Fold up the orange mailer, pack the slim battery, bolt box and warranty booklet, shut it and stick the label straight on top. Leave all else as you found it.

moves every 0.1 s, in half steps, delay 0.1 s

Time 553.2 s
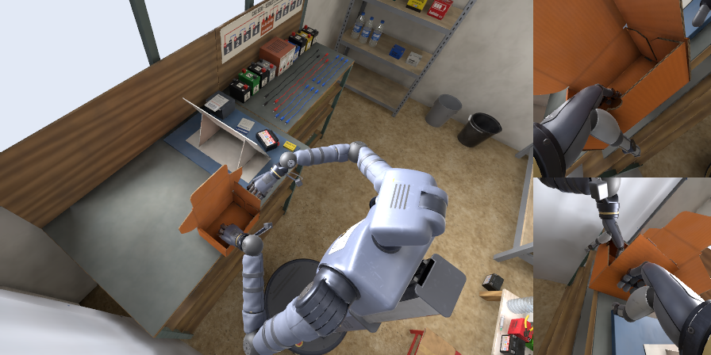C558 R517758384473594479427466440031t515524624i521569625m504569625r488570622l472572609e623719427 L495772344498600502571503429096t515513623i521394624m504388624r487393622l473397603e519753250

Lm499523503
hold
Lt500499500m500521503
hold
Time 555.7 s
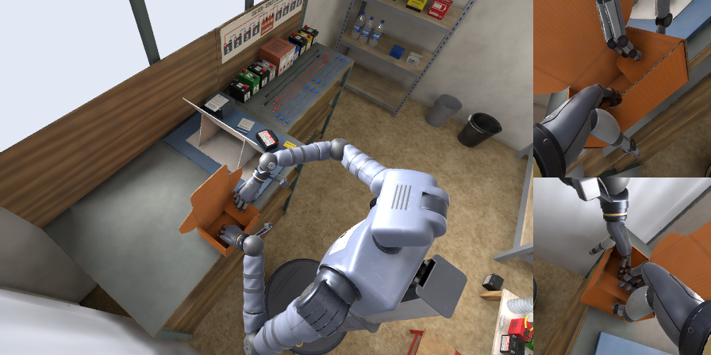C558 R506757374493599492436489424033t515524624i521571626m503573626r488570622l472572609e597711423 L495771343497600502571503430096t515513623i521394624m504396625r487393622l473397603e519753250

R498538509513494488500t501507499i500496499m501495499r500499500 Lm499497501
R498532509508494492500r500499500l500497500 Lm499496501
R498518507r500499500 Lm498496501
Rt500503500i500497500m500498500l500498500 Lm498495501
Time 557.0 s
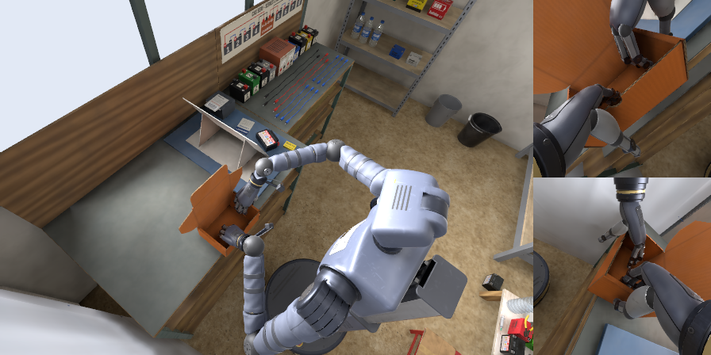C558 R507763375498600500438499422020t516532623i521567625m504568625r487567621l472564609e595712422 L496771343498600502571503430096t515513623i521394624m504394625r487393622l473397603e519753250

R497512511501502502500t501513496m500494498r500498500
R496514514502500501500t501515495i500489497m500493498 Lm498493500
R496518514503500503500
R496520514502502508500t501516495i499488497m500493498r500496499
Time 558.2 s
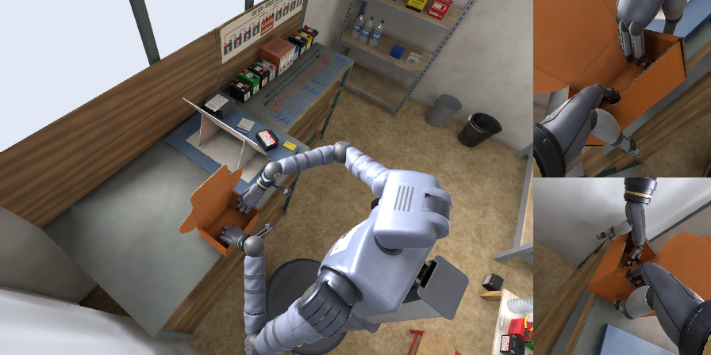C558 R507765376479598502439488422018t515534622i520566624m504567625r487567621l472564609e603716423 L496771343498600502571503430096t515513623i521394624m504392625r487393622l473397603e519753250

R496552514501502496500t503525490i500484496e501510496
Rt503526489i500483495 Lm499496500
Rt504527489 Lm499497501
Rt504528488i499482495m500490498
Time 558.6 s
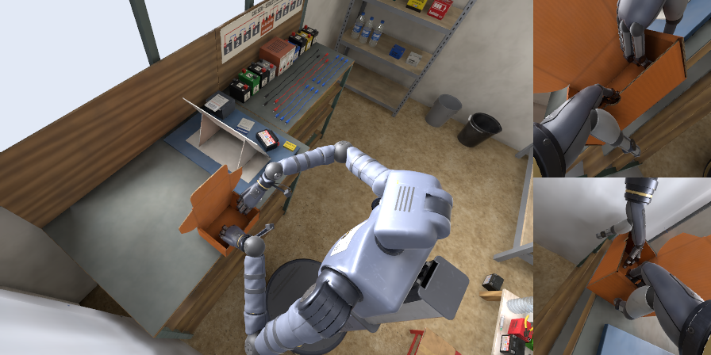C558 R507765376477597502439487422018t515534622i521567625m505567624r488567621l472564610e603715424 L496771343498600502571503430096t515512623i521394624m504392625r487393622l473397603e519753250

hold
R496554514t504530486i499481494m500490497 Lm499498501
R494558516502502491500
R494562516501502489500t504531485i500479493m500489496r500495499
R495566518503502489500t504532485m500489497
R497570519503502489500t504533484 Lm500500501
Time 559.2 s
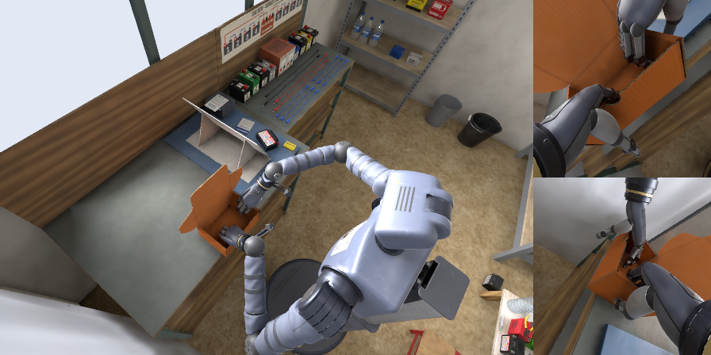C558 R507765376478597502439487422018t515534622i521566624m504567624r488566621l472564610e603715423 L497771342498600502571503430096t515512623i521394624m504391625r487393622l473397603e519753250

R498574521503502487500
R498578521
R488510510499500498500 L488508508499500498500m500501501
Lm499502501
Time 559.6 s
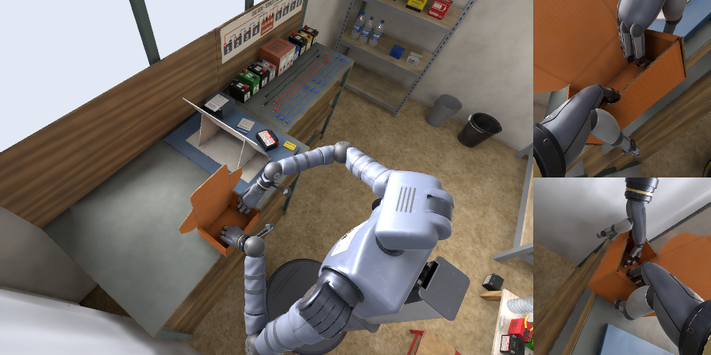C558 R507765376478598502439488421018t515534622i521567625m504567624r487567621l472564610e603715424 L496771342497600502571503430096t515512623i521394624m504391625r487393622l473397603e520753249

Lm499501500
R497512503 Lm500501500
Rt504533483i498479492m500489496r501495498 L500508500
hold
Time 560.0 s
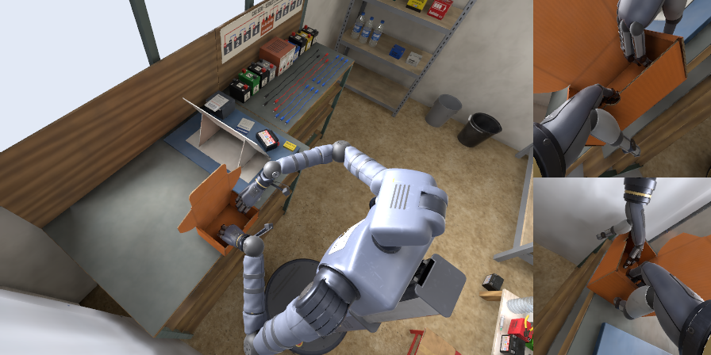C558 R506765377478598502439488421016t516534622i522565624m504565624r487565621l473564610e602715423 L495772343497600503571504430096t515512623i521394624m503391625r487393622l473397603e520753249

hold
Ri500481493m500491497 Lm501503501
hold
hold
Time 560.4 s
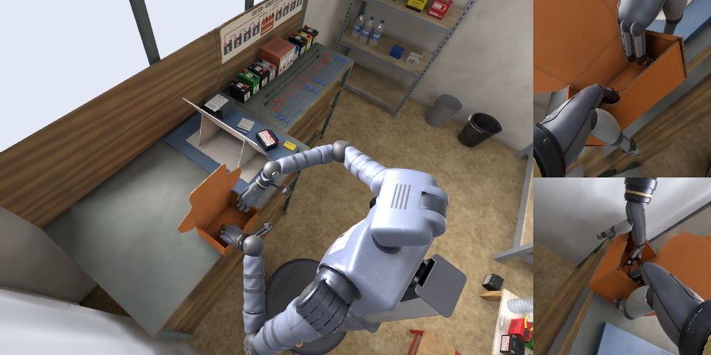C558 R506765377478598502439488421011t515536622i520562623m504563623r488563620l473563610e603715423 L495772343497600502571504430096t515512623i521394624m503392625r487393622l473397603e520753250

Ri500484495r500498500
Lm501504501
Lm502504501
L498508501
L496510501495500495500
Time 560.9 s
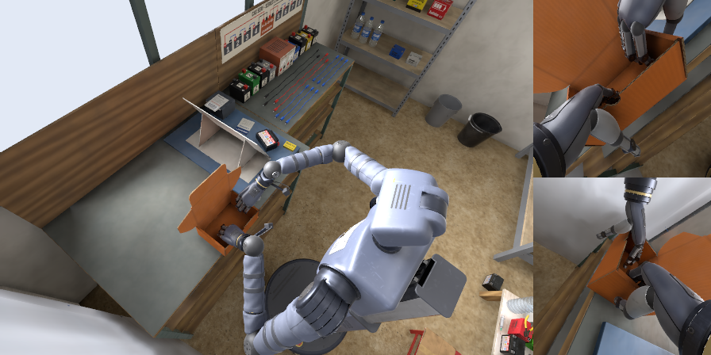C558 R506765377478598502439488422011t516536622i522562624m504562623r488563621l473563609e603715423 L495772343497600502571504430096t515512623i521394624m503392625r487393622l473397603e520753250

L495512504494500493500m502504501
R494508502 L493516504494500493500
R494506502 L493518504494500493500m501503502
R494504500 L493520504492500492500
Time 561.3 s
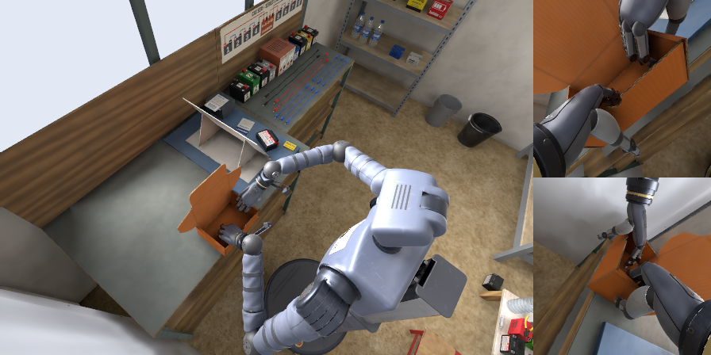C558 R506765377479598502439488422011t516536622i522562624m504563623r488563621l473563609e603715423 L494771344498600501572503430096t515512623i521394624m505396624r487393622l473397603e519753251

R494502500 L494522502491500490500m500500502
R494500500t505534482i498482493m501491498r500497500l500496499 L496524501m500498502
Lm500497502
Lm500496502
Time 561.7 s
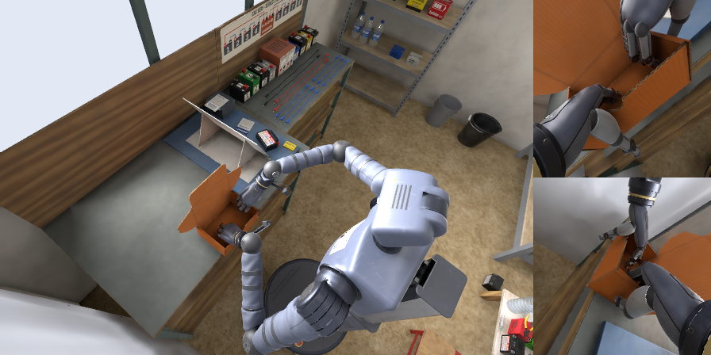C558 R506765377479598502439489422005t516539621i521558623m504560623r488562621l473562609e603715424 L494771345498600501572502430096t515513623i521394624m505398625r487393622l473397603e518753252

Rt505532482i499485494m500493498r500497499l500497499 Lm500494501
Rr500496499 Lt500499500m500493501
Lm500492501
Rt505533482 Lm500491501
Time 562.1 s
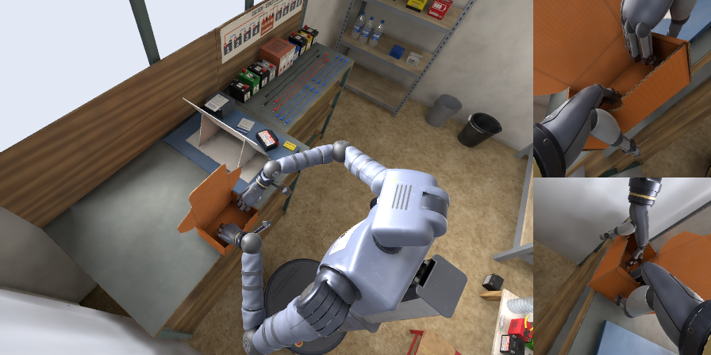C558 R506765377479598502439489421004t515539622i519557623m504558624r488560621l472561609e603715424 L494771345498600501572502430096t515512623i521394624m504398625r487393622l473397603e518753252

Lm500490501
Lm500489500
Lm500488500
L496526499m500488500
Lm500487499
Lm500486499
Lm500485499
hold
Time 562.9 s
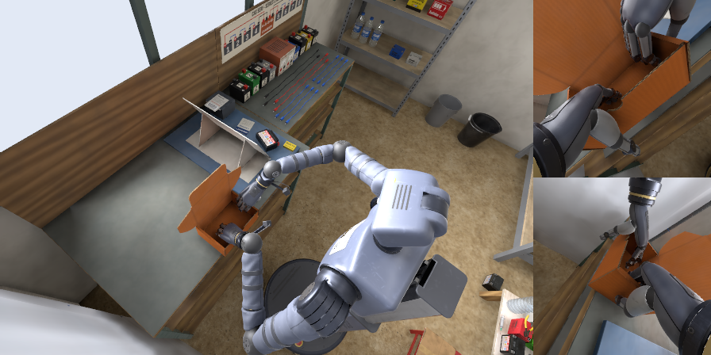C558 R506765377479598502439489421004t515539622i519557623m504559624r488560621l472561609e602715424 L494771345498600501572502430096t515512623i521394624m504392625r487393622l473397603e518753252

hold
hold
Lm499501501
R493500498 Li500501500m499507502
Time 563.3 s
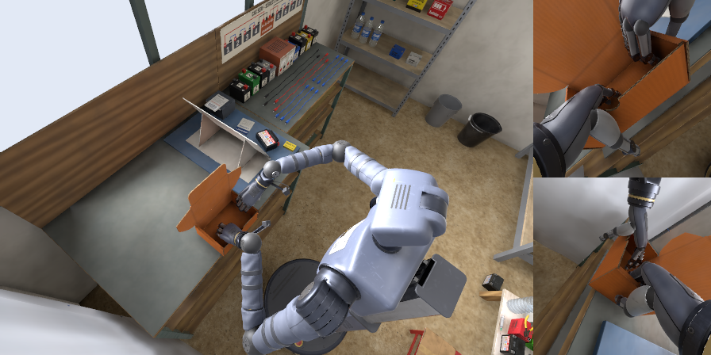C558 R506765377479598502439489421003t515540622i519558624m504559624r488560621l472561609e602715424 L493772345498600501572502430096t515512623i521393624m504380623r487393622l473397603e518753252

Lm499510502
Li501502501m499512503
Rt504527486i501487495m500495498 Lt500499500m500514503r500505500l500502501
Rt502520491i501492497m500497499r500498499l500498500 Lt500493502i500505502m500515504
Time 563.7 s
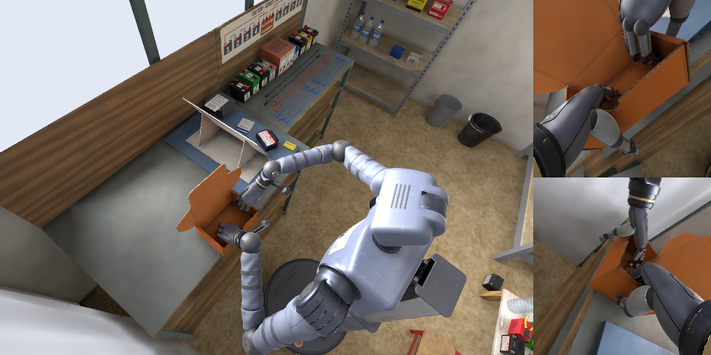C558 R506765377479598502439489422004t515540622i520558624m504559624r488560621l472561609e602715424 L493772345498600501571502430096t515512623i521393624m504381622r487394622l473398603e518753252

Rt502515494i501494499m500498500 Lt500487503i500508502m500517503
Rt501512495i500497499m500499500r500499500 Lt500486503i500508502
R493502498t501510496 Lt500487503i500511503m500519503r500502500l499500500
R493506498t500509497i500498499m499500500 Lt500495501i500508502m500516503r500504500l499501501
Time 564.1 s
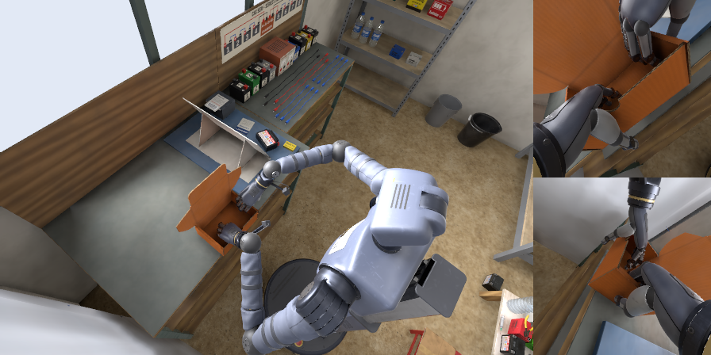C558 R506765377479598502439489422005t516539622i521558624m504559624r488560621l472561609e602715423 L493772345498600501571502430093t515499626i521395624m504386622r487399622l473401605e518753252

R496510499t500508498i500499500 Lt500501500i500506502m500514503
R496514499t500507498 Lt500506499i500505502m500512503
R494516500i500499500 Lt500507499i500503501
R494518500m501500500 Lt500506499m500509503
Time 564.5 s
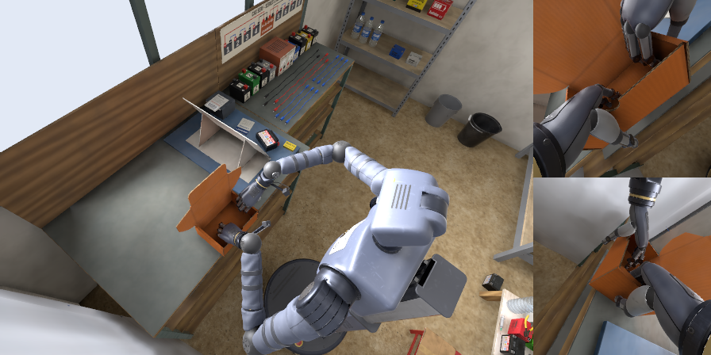C558 R506766377479598502439488422006t515538622i521559624m503560624r488560621l472560609e602716423 L493772345498600501571502430095t515503625i520397625m504390623r487402622l472402606e518753252

R496518499t501506498i500499500 Lt500504499
R495518497 Lt500502499i501501500
R495518497 Lt500502499
R496518499t501506499m500499500
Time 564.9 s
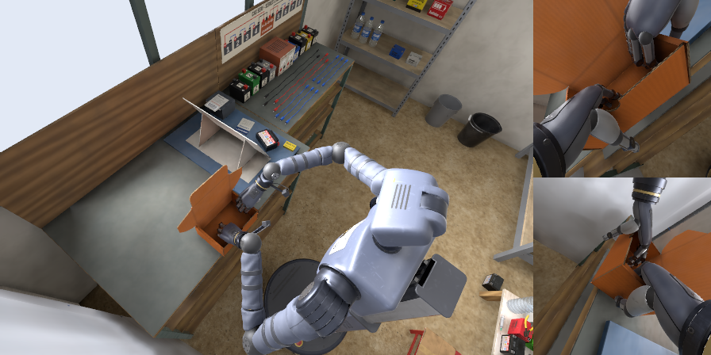C558 R506769377479598502439488422006t515538622i521559625m504560625r488560621l472560609e603717423 L493772345498600501571502430096t515507624i521398625m504390623r487402622l472402606e518753252

R496516499
R495516497 Lt500501500
R496514499t502507498m500498500
R498512499
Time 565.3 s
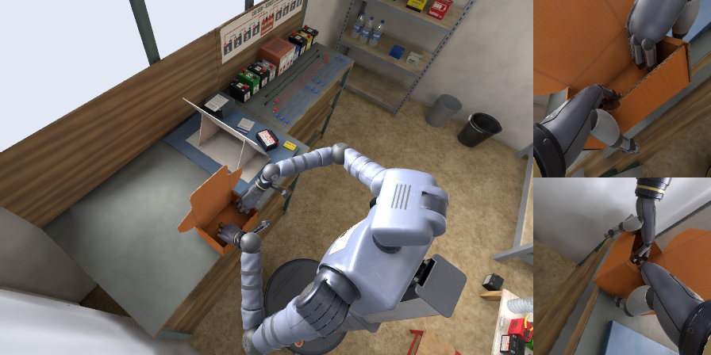C558 R506770377479598502439488422006t514538623i521559625m504559625r488560621l472560609e603718422 L493772345498600501572502430096t515509624i521398625m504390623r487402622l472402606e518753252

hold
Rm500499499
hold
R496510499 L502510493
R496506501499500498500 L505486488494502493500
R497504503 L506452486495504495500t501502500i500496499m500504502r500491500l500493496
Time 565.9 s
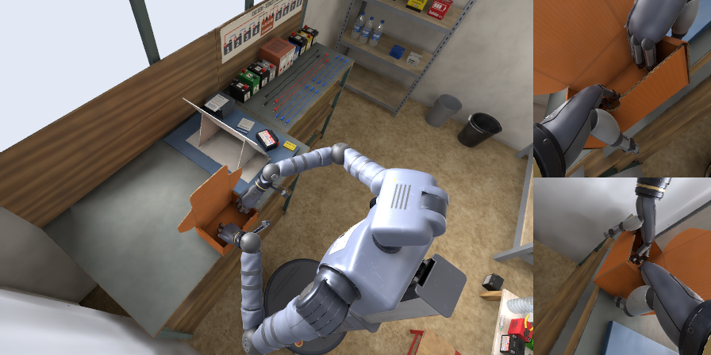C558 R506770377479598502439489422006t515538623i521559625m504559624r488560621l472560609e602718422 L494771344499600500571500430096t515509624i521401626m504395625r487402622l472402606e518753252

L506414490t501503499i500493498r500492500
R498504501500500500500t502507498 L504396493r500492499
Rt502508498i500498500 L498396486499500498500
R487504497 L489408468
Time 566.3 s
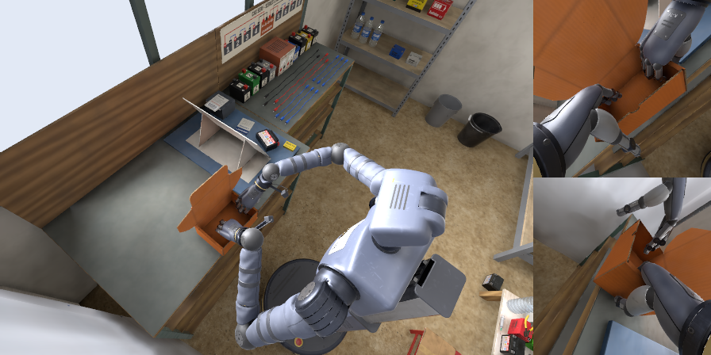C558 R506770377480598502439489421006t515538623i521559625m504559624r488560621l472560609e602717422 L494747340500600499570499429096t516512623i521394624m504394626r487393621l472395602e510750260

R461506488500498500500l501499500 L473428439e455462473
R440506479i500498499 L470452436e457454442
R431506476500496500500 L482480464e475470461
R431506476l499500500 L493496491
